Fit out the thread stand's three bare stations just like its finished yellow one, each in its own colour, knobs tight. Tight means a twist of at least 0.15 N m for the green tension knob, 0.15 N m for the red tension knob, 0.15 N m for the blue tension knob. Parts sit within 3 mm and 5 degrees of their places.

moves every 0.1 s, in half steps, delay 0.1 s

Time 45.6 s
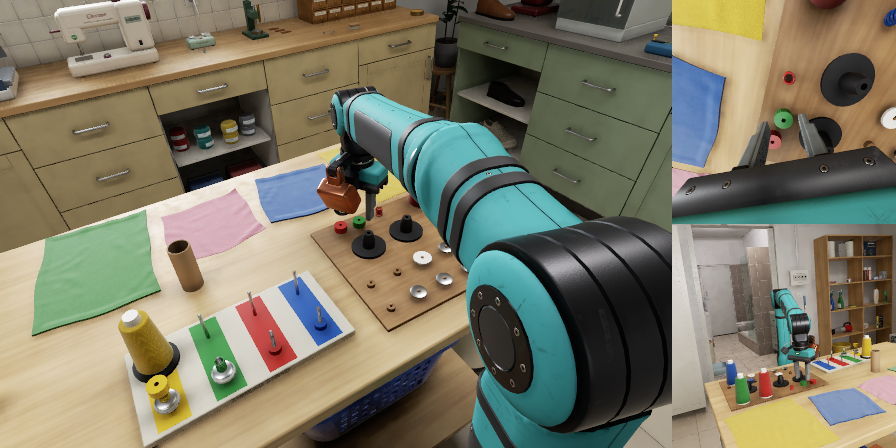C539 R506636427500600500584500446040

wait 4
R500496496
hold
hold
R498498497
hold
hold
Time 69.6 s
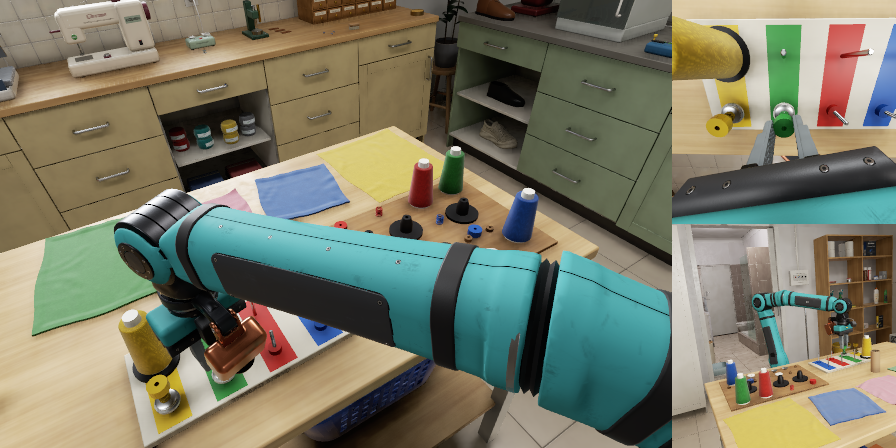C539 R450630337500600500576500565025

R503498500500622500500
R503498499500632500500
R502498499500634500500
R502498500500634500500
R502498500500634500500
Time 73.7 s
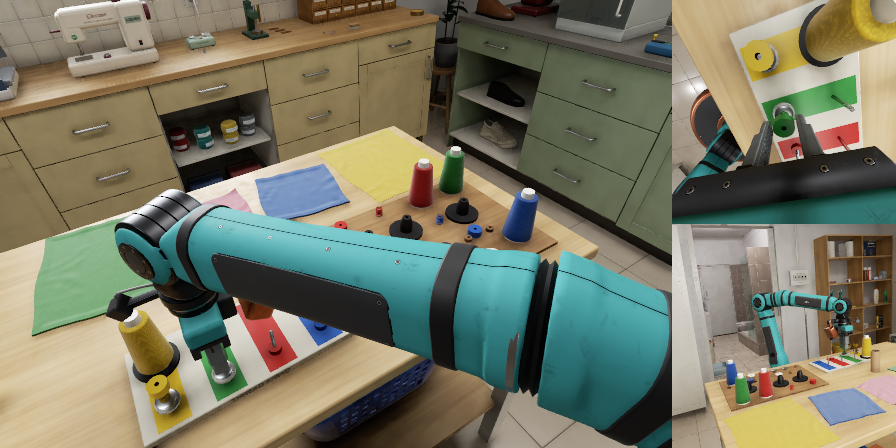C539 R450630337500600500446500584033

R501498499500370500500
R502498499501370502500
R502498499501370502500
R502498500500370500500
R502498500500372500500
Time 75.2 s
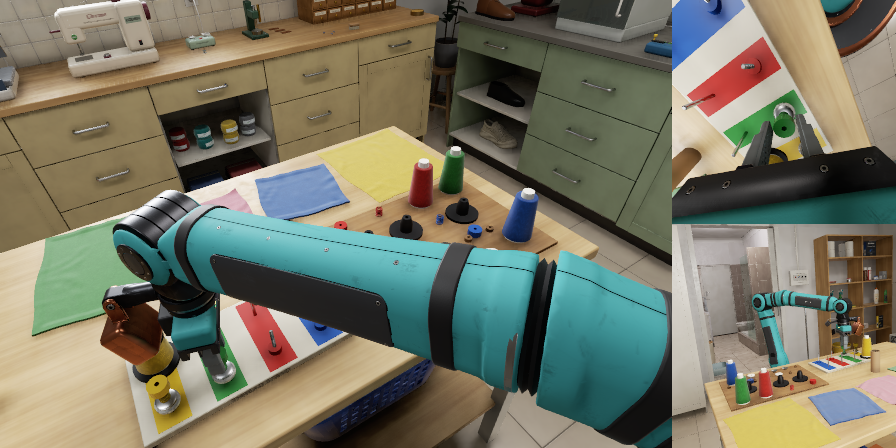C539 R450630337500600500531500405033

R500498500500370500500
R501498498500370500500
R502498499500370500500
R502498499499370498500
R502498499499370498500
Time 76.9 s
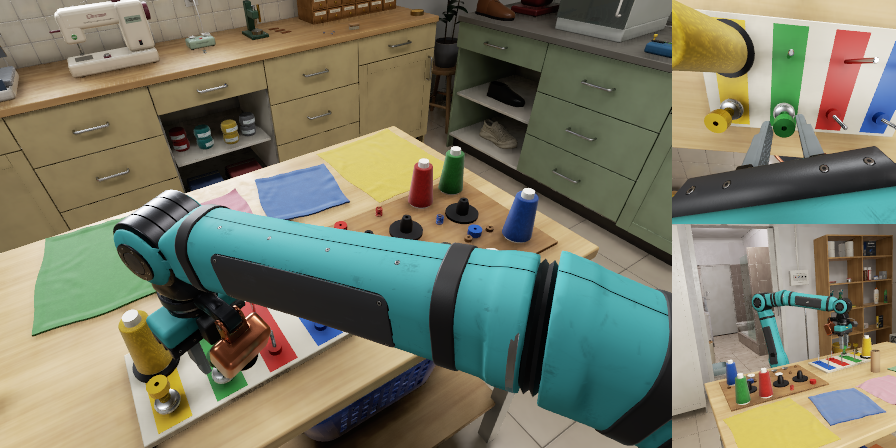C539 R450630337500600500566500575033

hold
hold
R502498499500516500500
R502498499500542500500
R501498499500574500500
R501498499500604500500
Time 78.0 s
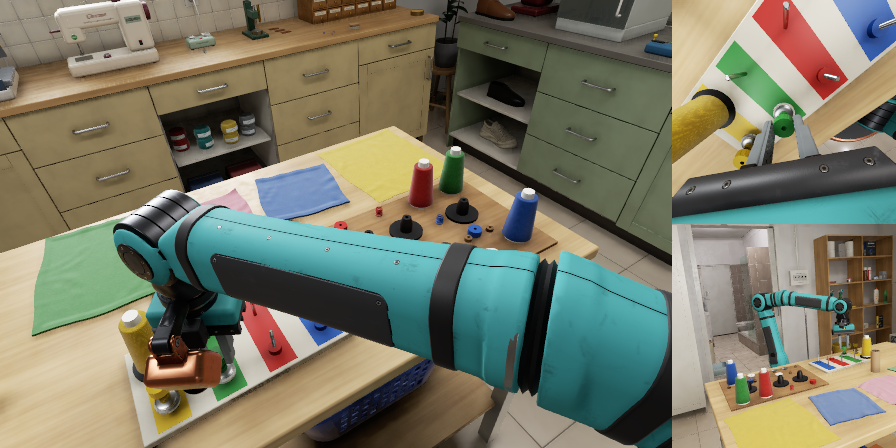C539 R450630337500600500600500490027

R502498499500634500500
R502498499500634500500
R502498499500636500500
R501498498500636500500
R503498499500636500500
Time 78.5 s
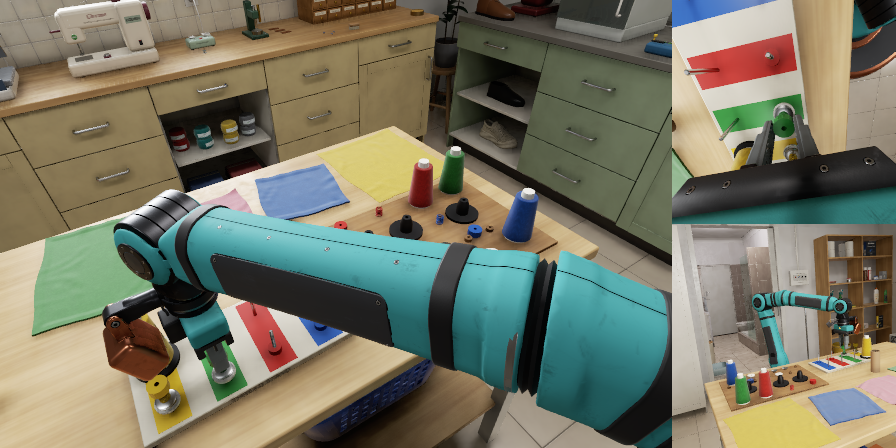C539 R450630337500600500545500411027

R502498499500634500500
R502498500500634500500
R502498500500634500500
R502498499500636500500
R502498499500636500500
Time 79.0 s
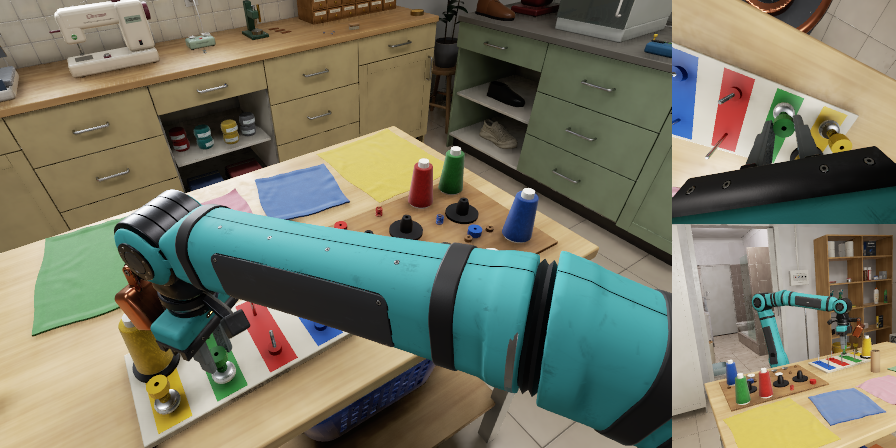C539 R450630337500600500450500414027

R501498499500636500500
R501498498500634500500
R503498499500634500500
R502498499500636500500
R502498500500636500500
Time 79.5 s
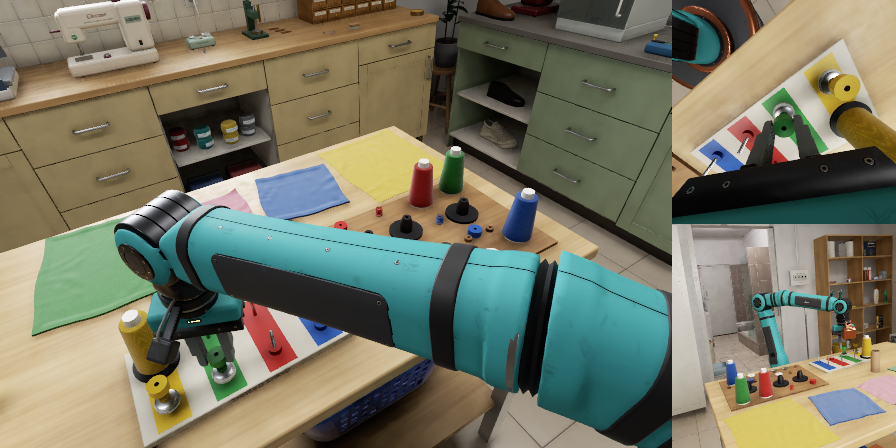C539 R450630337500600500400500496027

R502498500500636500500
R502498499500634500500
R502498499500634500500
R501498499500634500500
R501498498500636500500
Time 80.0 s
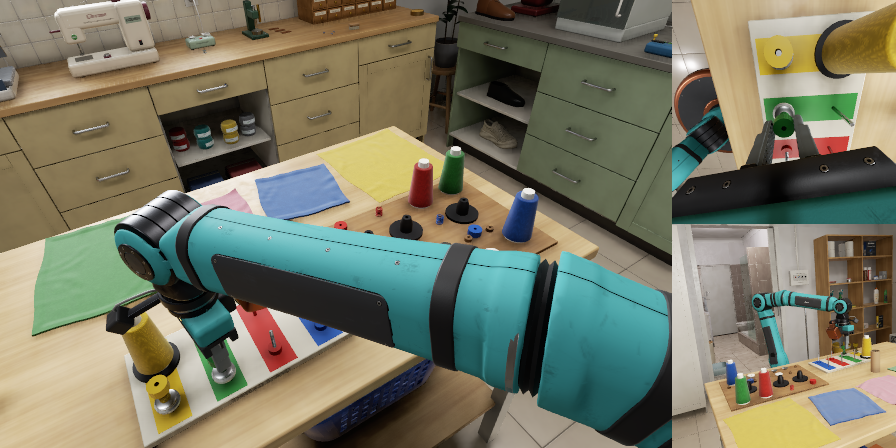C539 R450630337500600500443500582027

R503498499500636500500
R502498498500612500500
R502498500500568500500
R502498500500530500500
hold
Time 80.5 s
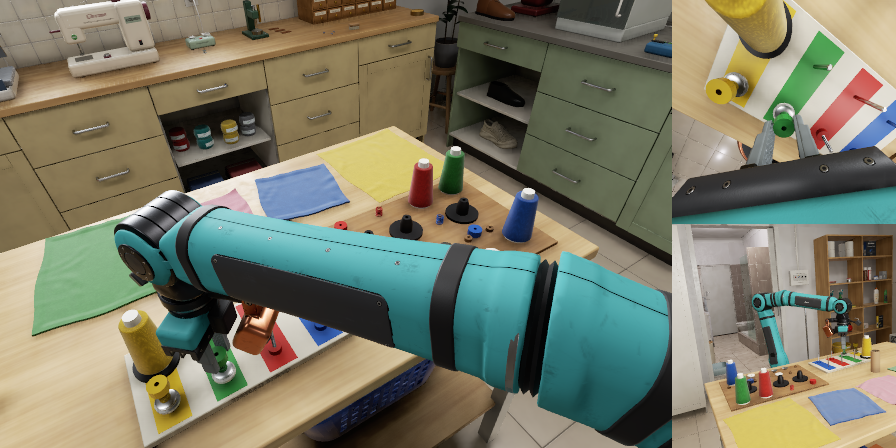C539 R450630337500600500526500597027

hold
hold
R502498499500488500510
R502498499500472500506
R502498499500438500500
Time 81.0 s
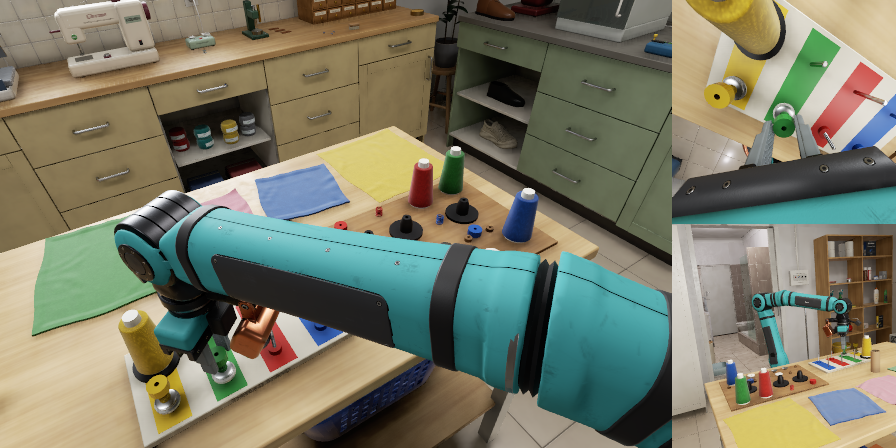C539 R450630337500600500528500596037

R501498498500404500500
R502498498500380500500
R500498498500370500500
R500498498500368500500
R501498498502368501500
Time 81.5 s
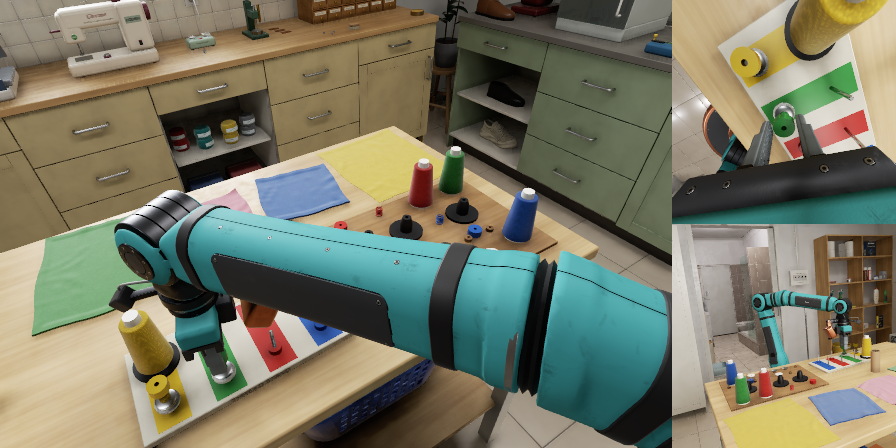C539 R450630337500600500462500592033

R503498499502368501500
R503498500501368501500
R502498499500368500500
R502498499500368500500
R502498498500368500500
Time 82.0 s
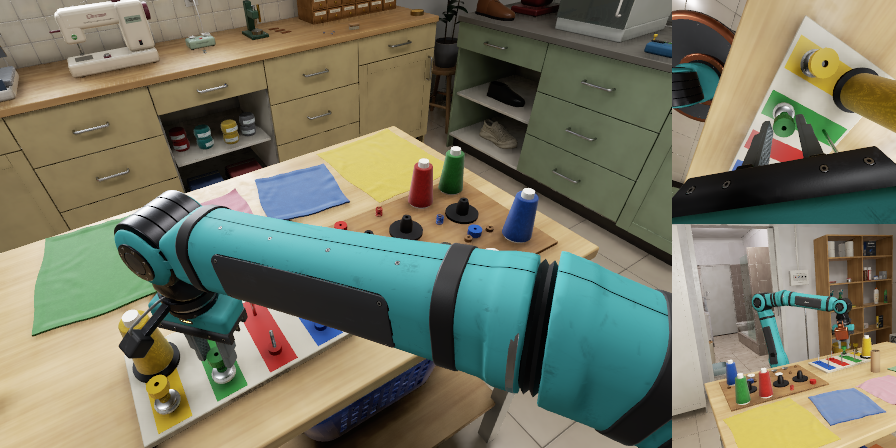C539 R450630337500600500402500520033

R502498498500368500500
R502498498500368500500
R502498501500368500500
R502498501500368500500
R501498499500368500500
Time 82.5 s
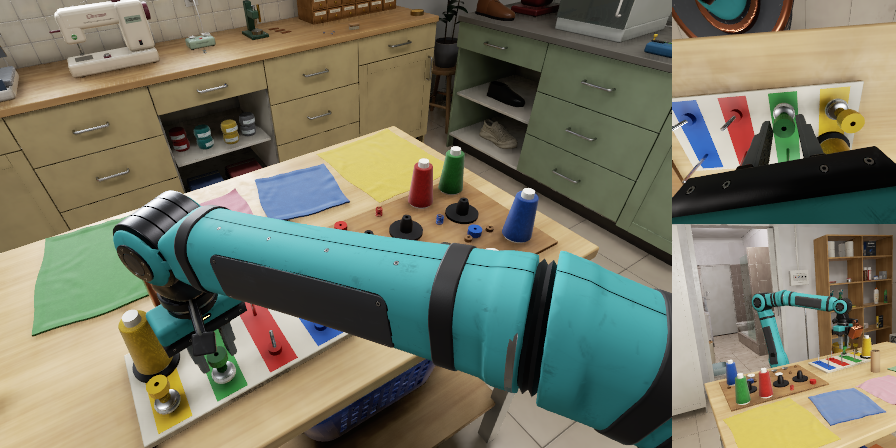C539 R450630337500600500429500430033

R502498499500368500500
R502498499498376501500
R502498500498412500500
R502498498500454500500
R500498498
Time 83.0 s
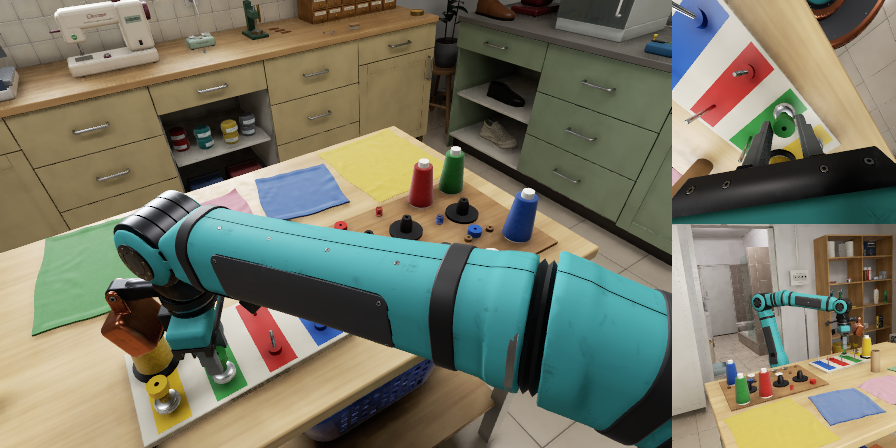C539 R450630337500600500512500401033

hold
hold
hold
R502498498500500500486
hold
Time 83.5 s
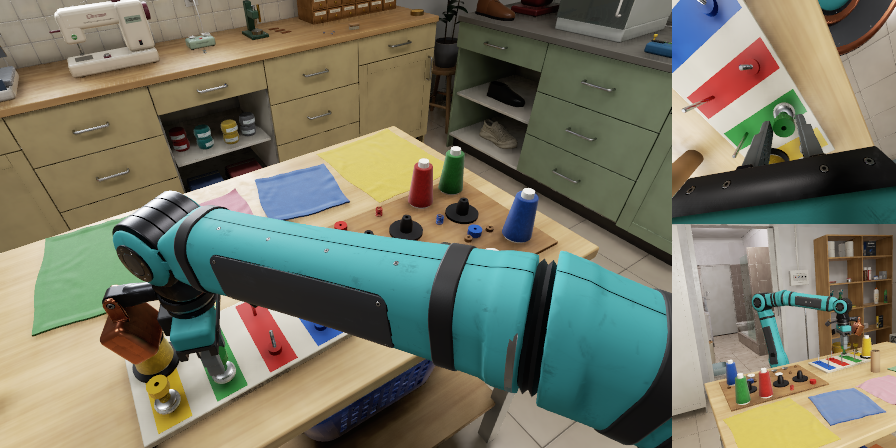C539 R450630337500600500518500402033

hold
hold
R502498498500510500500
R502498498500528500500
R502498498500558500490
R502498498500592502500
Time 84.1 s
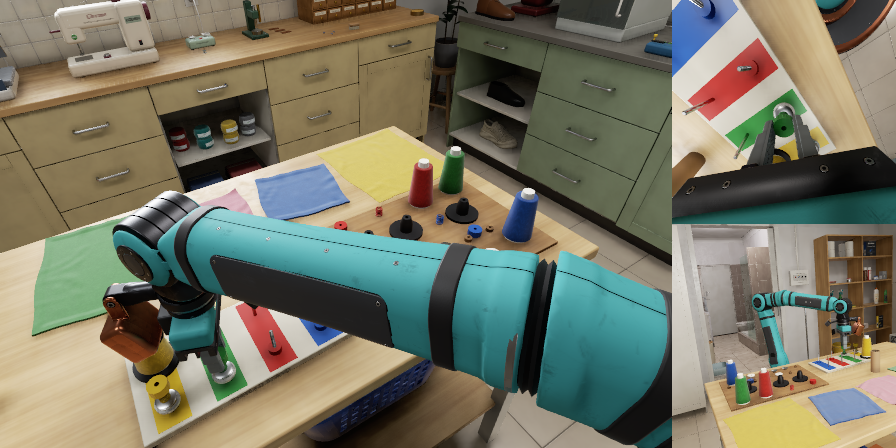C539 R450630337500600500513500401025

R502498500500620502500
R502498500500632502500
R502498499500638500500
R502498499500638500500
R502498499500638500500
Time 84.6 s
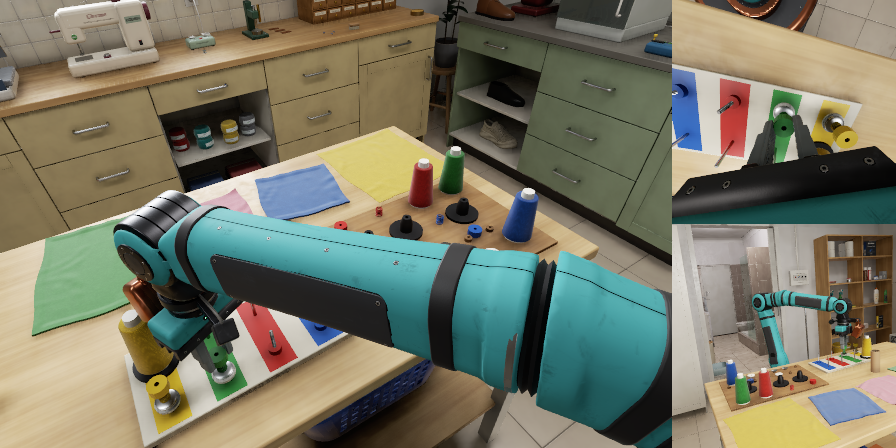C539 R450630337500600500436500423025

R501498498500638500500
R503498499500630500500
R502498499500618500500
R502498498500598500500
R502498498500578500500
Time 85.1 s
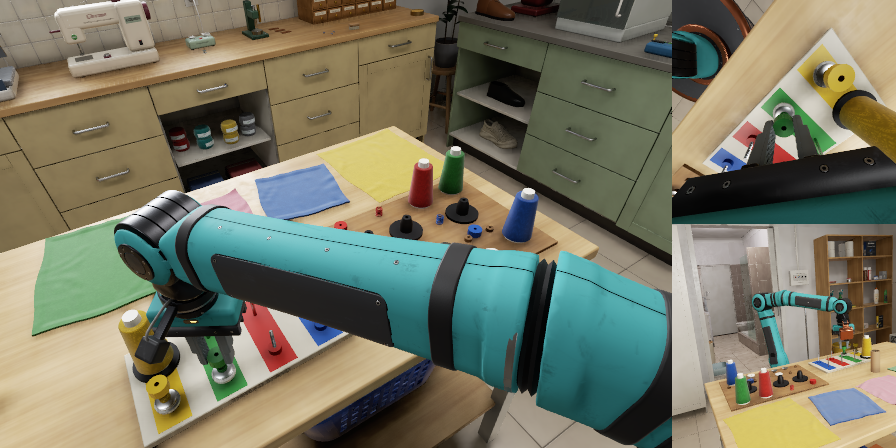C539 R450630337500600500401500510025

R501498498500560500500
R502498499500544500500
R502498499500530500500
hold
hold
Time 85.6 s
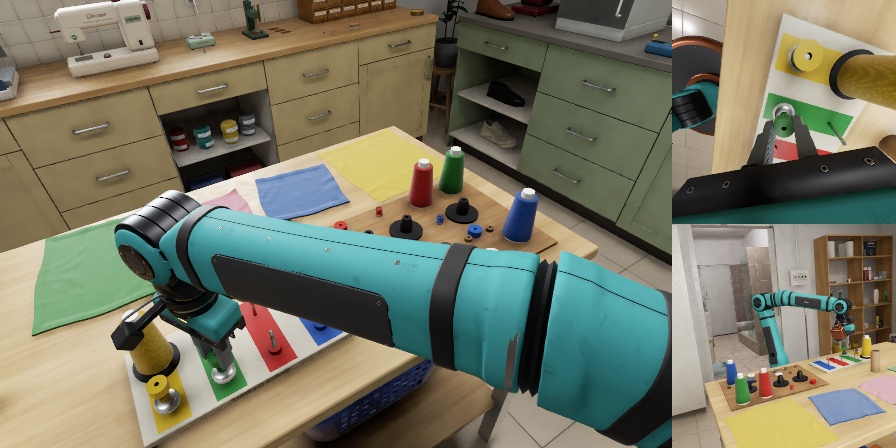C539 R450630337500600500414500551025

hold
R502498499500504500500
hold
hold
R502498499500502500523
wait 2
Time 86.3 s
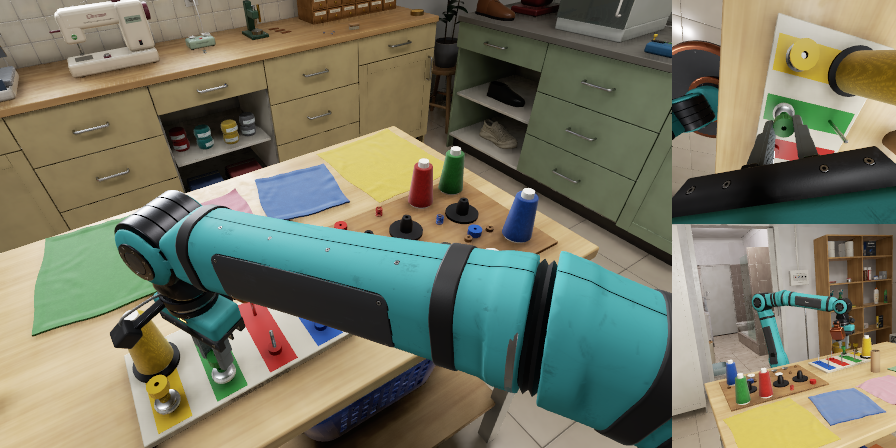C539 R450630337500600500415500553029

hold
R502496499
R503484501
R510470505
R538460523500496500500
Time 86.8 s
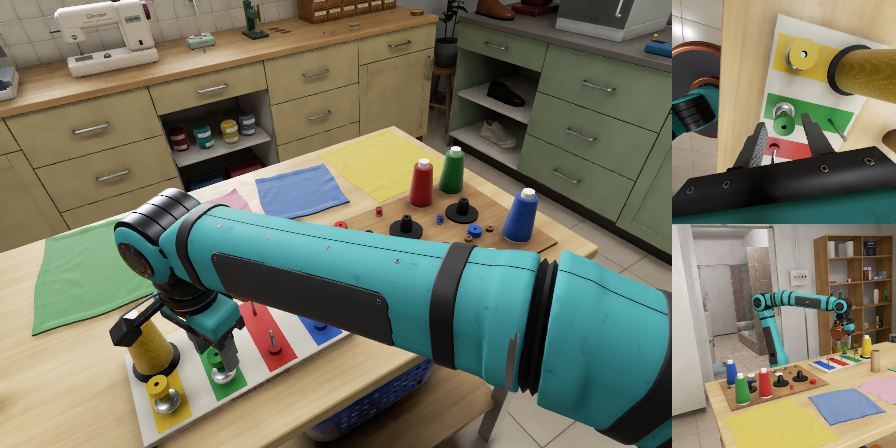C539 R450629337500600500416500554048

R568456544500492500500
R600464565500488500500
R618476578502484499500
R628488585502484499500
R628496587502482499500
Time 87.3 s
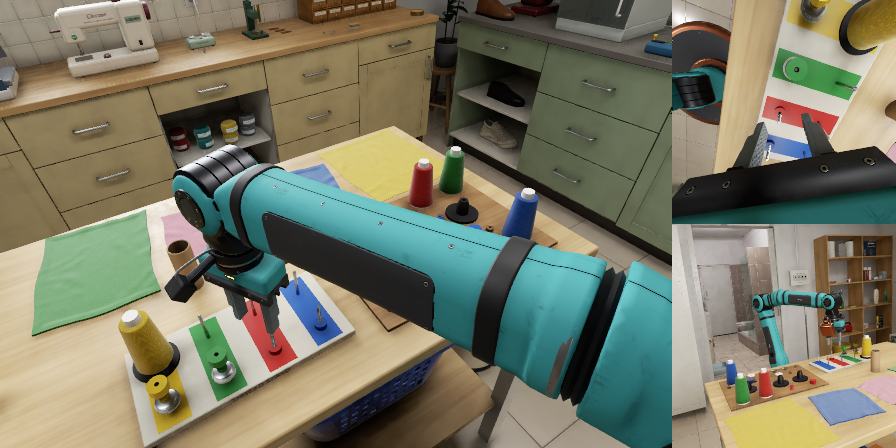C539 R464622347500600499412500548048

R628500587502484499500
R629504586502484499500
R629508586502484499500
R629512588503482497500
R631516590503482497500
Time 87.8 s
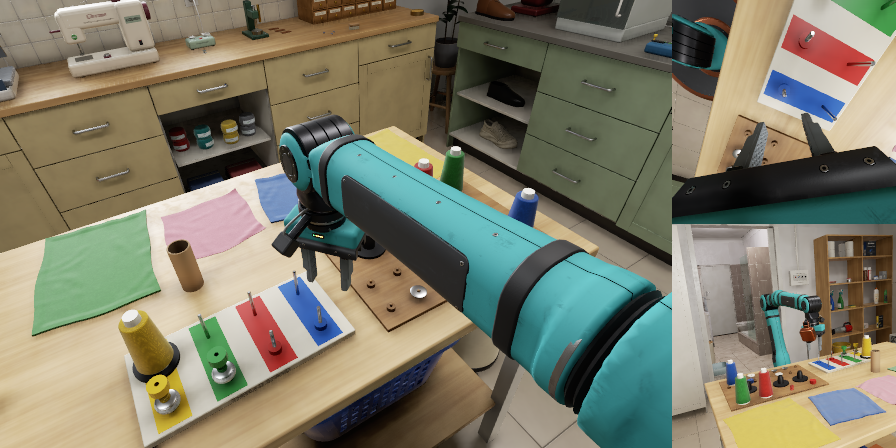C539 R494623367499600499407499536048

R634520591503482497500
R637524591501482497500
R634530588501482497500
R628534586501484498500
R609534571501486498500
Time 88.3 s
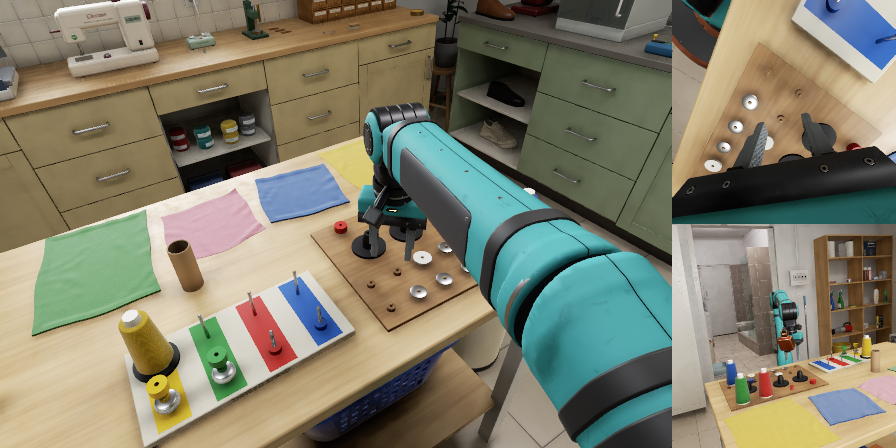C539 R521628387499600499403499524048

R584532554501490498500
R554528534502492498500
R532526520
R516522509
R507520503
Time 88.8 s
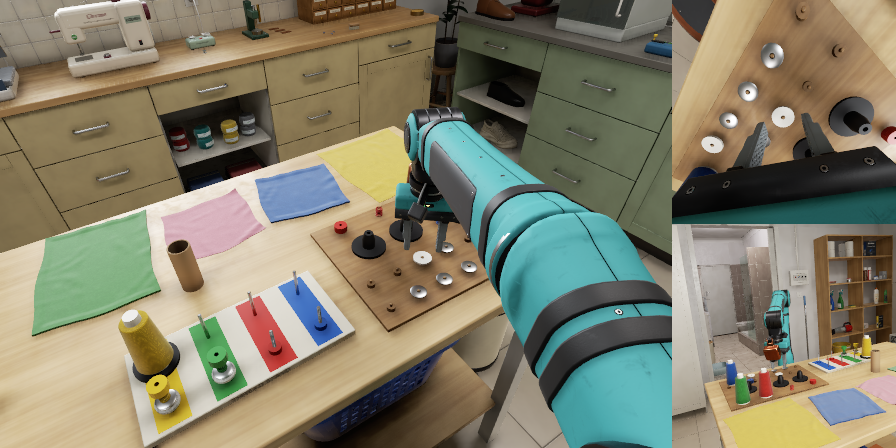C539 R535635396500600500402500517048

R502514500
R502510498
hold
hold
hold
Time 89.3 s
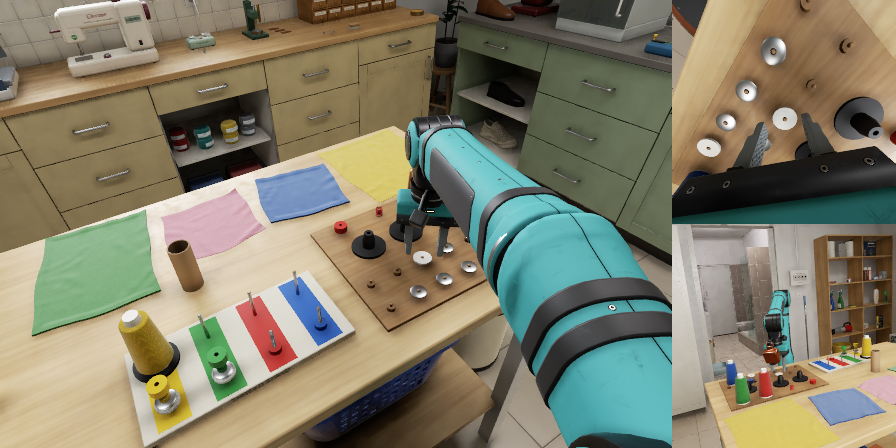C539 R536637396500600500401500517048

R500498498
hold
hold
R498498498
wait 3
R500508498
R500518498
R500524498
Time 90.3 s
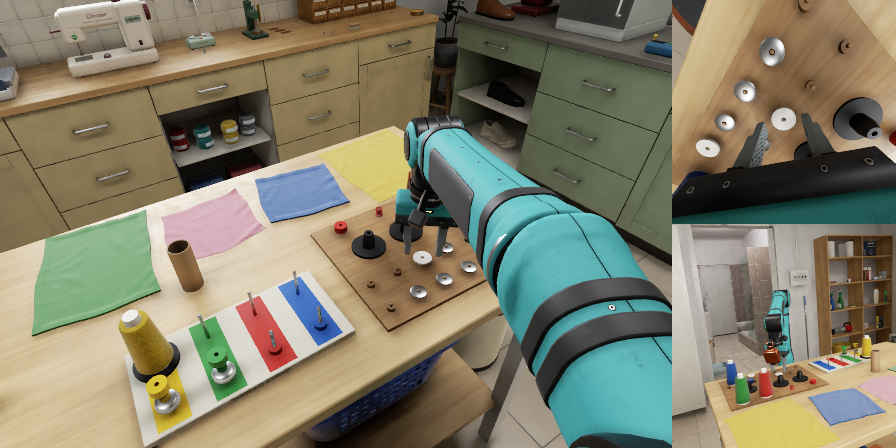C539 R536638397500600500401500517048

R500522498
R500516498
hold
hold
hold
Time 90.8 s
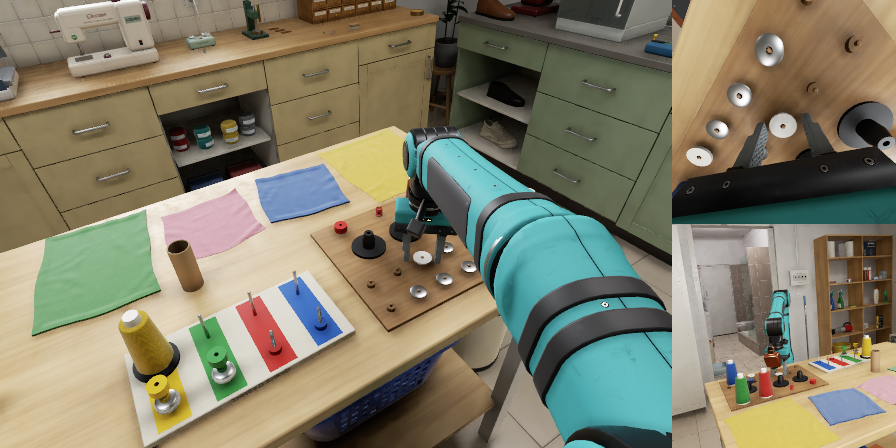C539 R535642397500600500401500517048

hold
R500496498500500500477
hold
hold
R502498498
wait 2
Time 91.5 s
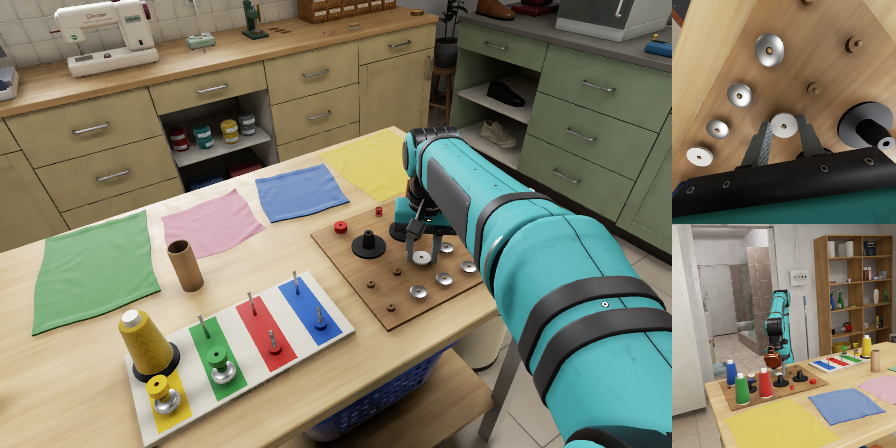C539 R535642397500600500401500517035

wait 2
R500492498
R500478498
R485462486
R460450468
R428444446502498500500
R397444425
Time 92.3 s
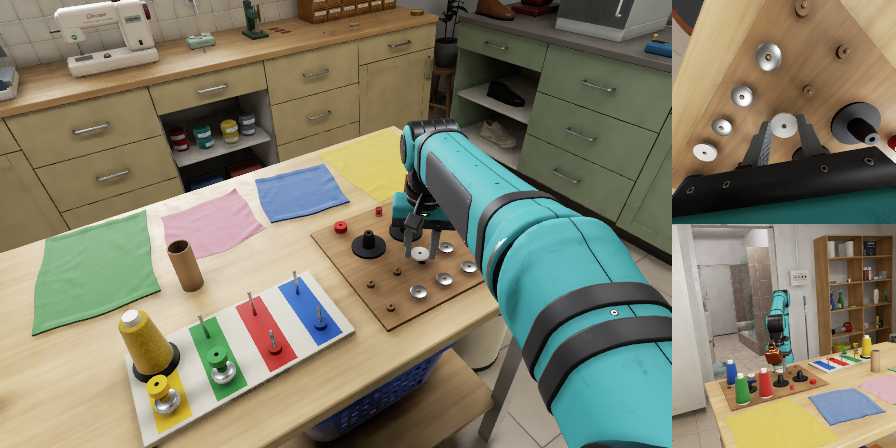C539 R533637395500600500402500517035

R379450411500496502500
R373456406
R371464405
R372470405498498502500
R372476406
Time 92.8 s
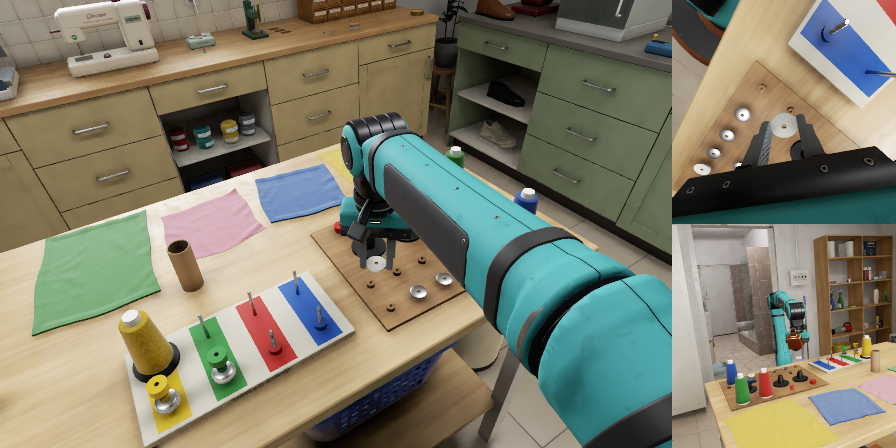C539 R509627378501600501401501515035

R374480406498496502500
R377484409
R389490417
R401496427498498502500
R422502442
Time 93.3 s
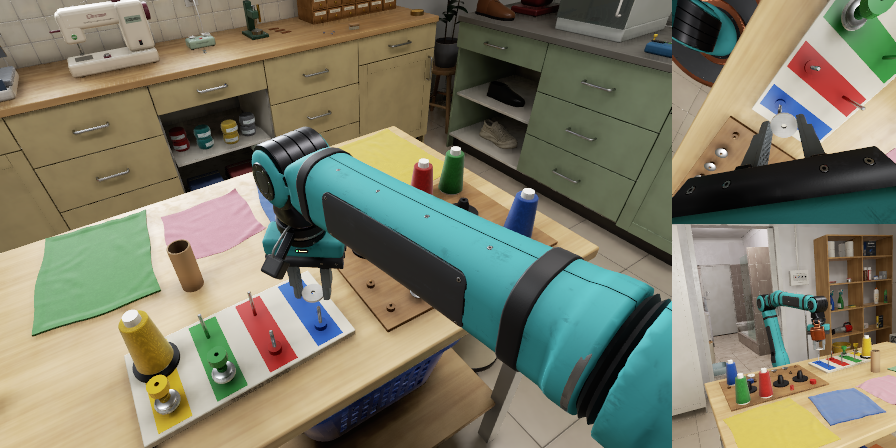C539 R482623359501600501401501513035

R437508454498498502500
R455510467
R469512476
R482512484
R491514489
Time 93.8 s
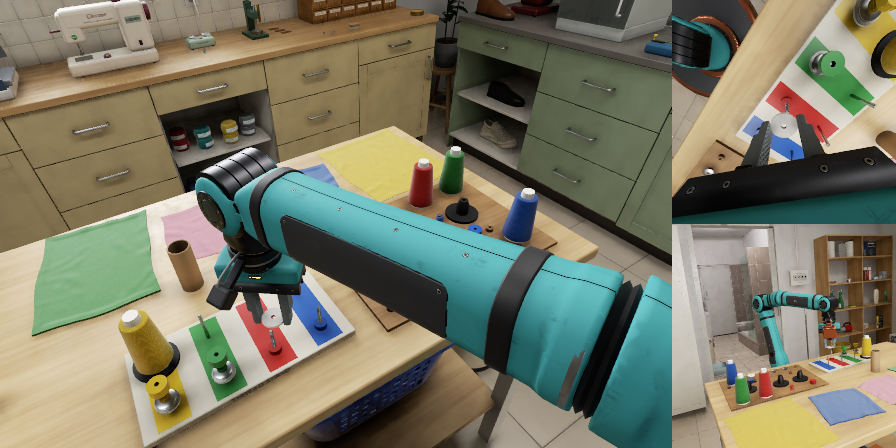C539 R469625349500600500401500512035

R495516495
R498516498
R500512498
R502508498
hold
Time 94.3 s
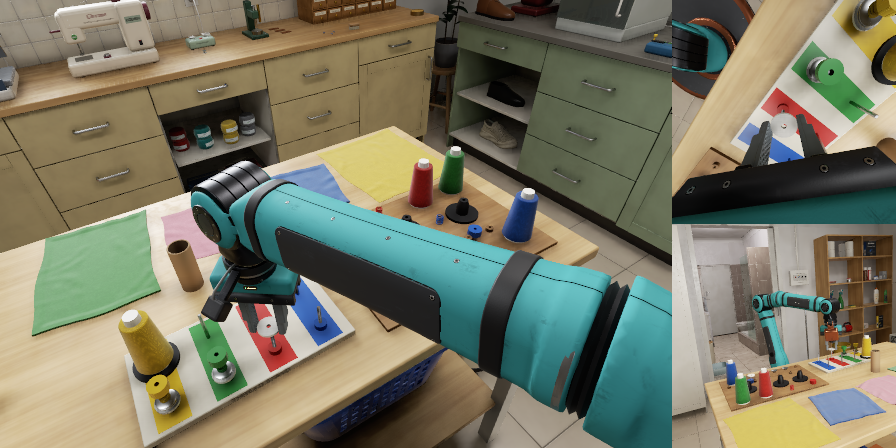C539 R468629348500600500401500512035

hold
hold
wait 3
R504498500
hold
hold
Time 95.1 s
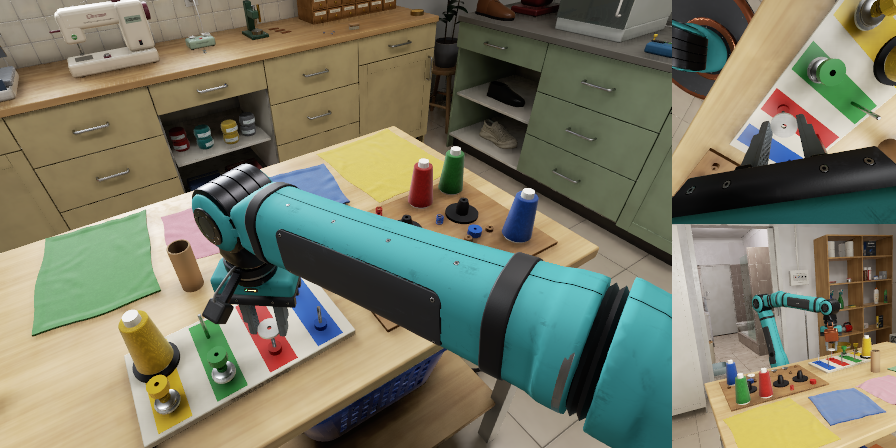C539 R468629348500600500401500512035

hold
hold
R502500498
R502504498
R502508498
R502510498
